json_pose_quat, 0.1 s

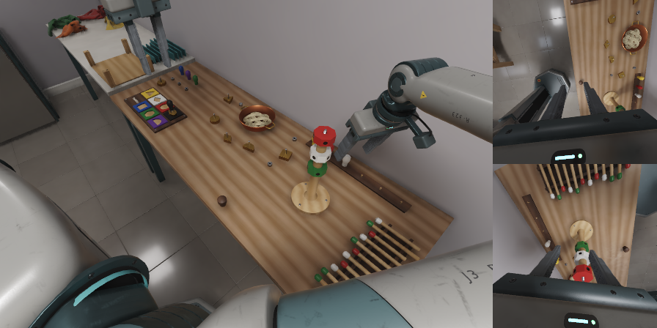R 653 -290 314, 21 24 -95, -73 68 0, 72. L 520 210 498, 0 0 -100, 95 -31 0, 44. Base. Camera 113 -325 803, 56 39 -74, 52 -85 -5
{"right": {"position": [0.653, -0.290, 0.314], "rotation": [0.148, -0.395, 0.904, 0.067], "gripper": 0.072}, "left": {"position": [0.520, 0.210, 0.498], "rotation": [0.000, 0.808, 0.589, -0.002], "gripper": 0.044}, "base": [0.000, 0.000, 0.000]}

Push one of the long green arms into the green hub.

{"right": {"position": [0.635, -0.335, 0.291], "rotation": [0.131, -0.172, 0.976, 0.025], "gripper": 0.066}, "left": {"position": [0.521, 0.210, 0.498]}}
